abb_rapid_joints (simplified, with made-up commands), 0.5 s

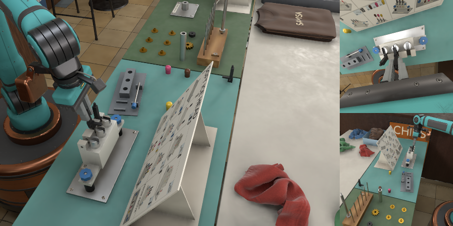R joints 29 5 90 7 84 145, 645 -288 997, 6 11 -99, 11 -99 -11, 11. Camera 1051 -753 1572, -25 67 -70, 93 36 0
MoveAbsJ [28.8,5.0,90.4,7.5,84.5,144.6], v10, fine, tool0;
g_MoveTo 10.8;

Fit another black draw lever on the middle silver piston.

MoveAbsJ [29.5,5.3,90.6,8.5,83.9,143.7], v20, fine, tool0;
g_MoveTo 0.0;
